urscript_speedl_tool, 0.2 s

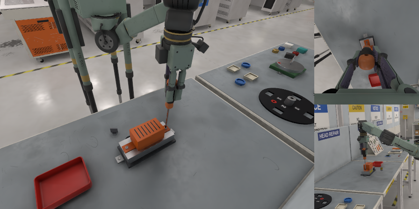R 51 287 376, 0 100 0, 32 0 -95, 31. Base. Camera 499, 3 67 74, 100 -4 0

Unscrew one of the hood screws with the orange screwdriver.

speedl(in_tool([-0.005, -0.006, -0.001, 0.01, 0.01, -1.95]), a=5)
rq_move(255)
set_base([0.000, 0.000, 0.00])
